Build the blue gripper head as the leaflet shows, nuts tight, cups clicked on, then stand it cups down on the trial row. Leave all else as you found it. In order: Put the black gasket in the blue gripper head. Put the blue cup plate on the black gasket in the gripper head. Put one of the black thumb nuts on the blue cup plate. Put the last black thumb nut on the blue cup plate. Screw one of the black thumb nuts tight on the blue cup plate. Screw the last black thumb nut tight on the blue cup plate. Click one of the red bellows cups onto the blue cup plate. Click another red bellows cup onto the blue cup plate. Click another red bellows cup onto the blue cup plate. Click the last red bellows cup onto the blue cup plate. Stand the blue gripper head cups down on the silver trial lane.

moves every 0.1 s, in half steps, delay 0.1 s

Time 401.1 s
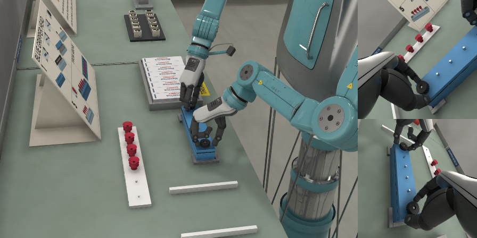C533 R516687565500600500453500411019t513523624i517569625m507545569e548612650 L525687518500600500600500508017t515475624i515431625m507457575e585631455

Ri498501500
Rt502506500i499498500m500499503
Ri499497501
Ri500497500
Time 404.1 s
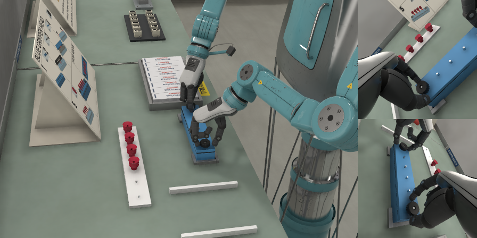C533 R516687565500600500453500411011t501528625i529565625m507543569e548612650 L525687518500600500600500508017t515475624i515431625m507457575e585631455

Rt507513499i496488497
Rt511514498i492486496m500500501
Rt513509499i494490497
Ri494491497
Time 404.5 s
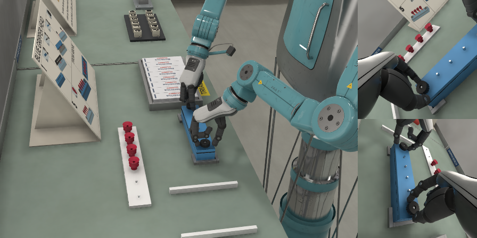C533 R516687565500600500453500411001t501535624i529558625m507543570e548612650 L525687518500600500600500508017t515475624i515431625m507457575e585631455

Rt513509498i494491496
Rt513510498i493491496m500500501
Rt514510497i493491496
R500500500t515511497i493490496
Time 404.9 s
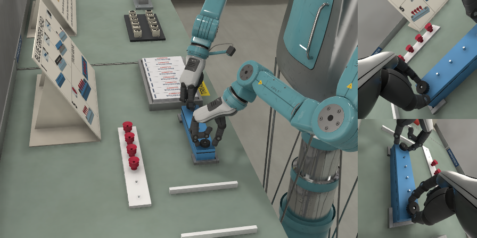C533 R516687565500600500454500411004t502533624i525560625m507543571e548612650 L525687518500600500600500508017t515475624i515431625m507457575e585631455

Rt516512496i494490495
Rt516513496
Rt517513496i497488496
Rt512498501i497503501
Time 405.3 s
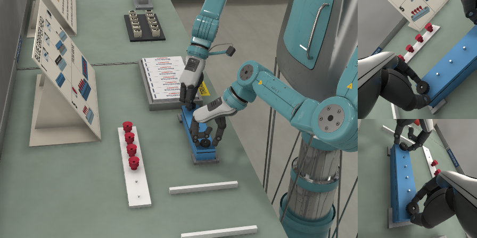C533 R515687565500600500454500411007t506531624i518562625m507543571e548612650 L525687518500600500600500508017t515475624i515431625m507457575e585631455

Rt510495501i497506501
Rt509494501i498507500
Rt501497500i502504500
Rt490500500i509500500
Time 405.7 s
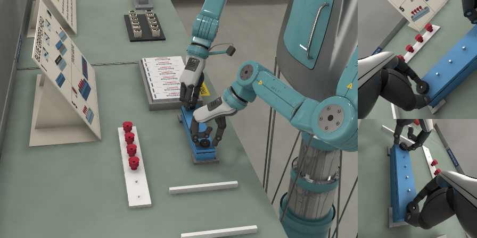C533 R516687565500600500454500411016t516525625i515568625m507543571e548612650 L525687518500600500600500508017t515475624i515431625m507457575e585631455

Rt484505500i515495500
Rt485508500i515492500
Rt493509499i507491499
Rt503512499i498489498
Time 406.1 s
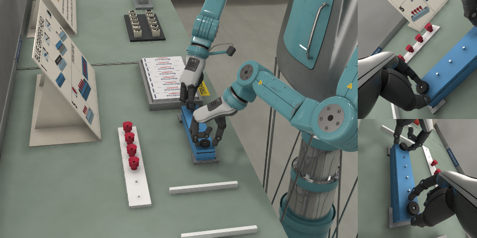C533 R516687565500600500453500411009t499529625i531563626m507543571e548612650 L525687518500600500600500508017t515475624i515431625m507457575e585631455

Rt510514498i493486496
Rt513510500i493490497
hold
Rt512509499
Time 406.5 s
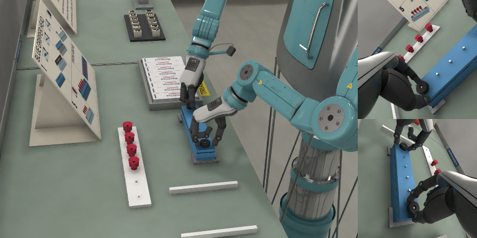C533 R516687565500600500453500411002t502534625i528558625m507543571e548612650 L525687518500600500600500508017t515475624i515431625m507457575e585631455

Rt512510498i495491496
Rt513510497i495491495
Ri494490495
Rt514511497i494490496
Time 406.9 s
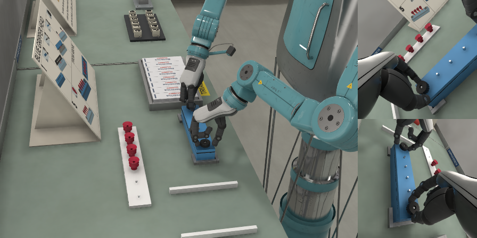C533 R516687565500600500454500411004t503533624i526560625m507543571e548612650 L525687518500600500600500508017t515475624i515431625m507457575e585631455

Ri494490496
Rt515512497
Rt512512497
Rt510507498i498494497
Rt509498500i499503499
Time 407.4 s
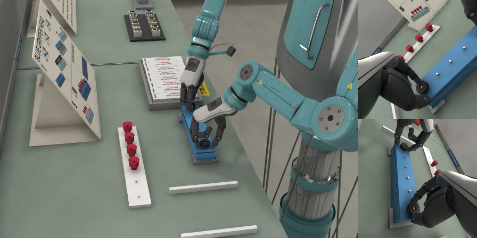C533 R516687565500600500454500411007t503531624i520562625m507543571e548612650 L525687518500600500600500508017t515475624i515431625m507457575e585631455

Rt508493501i500507500
Ri499506501
Rt505496501i498504501
Rt504498500i497502500
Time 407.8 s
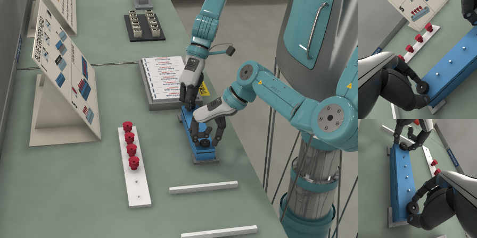C533 R516687565500600500454500411015t510525624i520568625m507543571e548612650 L525687518500600500600500508017t515475624i515431625m507457575e585631455

Rt504499500i497500500
Rt499500500i501500500
Rt501500500i499500500m500500502
Ri499500500m499500503
Rt502499500i498502500 Lt500501500
